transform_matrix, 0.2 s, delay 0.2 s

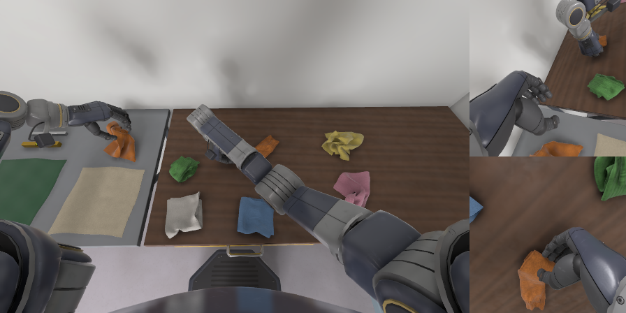R 502 -13 841, 10 -83 -55, -6 54 -84, 23, tips 15 28 124, 21 65 125, 4 66 125, -13 66 121, -28 68 109. L 496 364 1000, 15 -19 -97, -61 76 -24, 36, tips 15 -21 124, 21 -72 125, 4 -72 125, -12 -72 122, -28 -74 109. Base. Head 0 57. Camera 103 2 1471, 54 0 -84, 0 -100 0
right matrix: -0.993 -0.058 0.100 0.502 -0.116 0.542 -0.832 -0.013 -0.006 -0.838 -0.546 0.841; gripper: 0.023; thumb: 0.015 0.028 0.124; index: 0.021 0.065 0.125; middle: 0.004 0.066 0.125; ring: -0.013 0.066 0.121; little: -0.028 0.068 0.109
left matrix: -0.778 -0.610 0.151 0.496 -0.629 0.755 -0.186 0.364 0.000 -0.239 -0.971 1.000; gripper: 0.036; thumb: 0.015 -0.021 0.124; index: 0.021 -0.072 0.125; middle: 0.004 -0.072 0.125; ring: -0.012 -0.072 0.122; little: -0.028 -0.074 0.109
base: 0.000 0.000 0.000
head: -0.001 1.001

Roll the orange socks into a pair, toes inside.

right matrix: -0.993 -0.069 0.094 0.501 -0.116 0.613 -0.781 -0.004 -0.004 -0.787 -0.617 0.849; thumb: 0.015 0.027 0.124; index: 0.021 0.066 0.125; ring: -0.013 0.065 0.121; little: -0.027 0.068 0.109
left index: 0.021 -0.071 0.125; ring: -0.012 -0.073 0.122; little: -0.027 -0.074 0.109
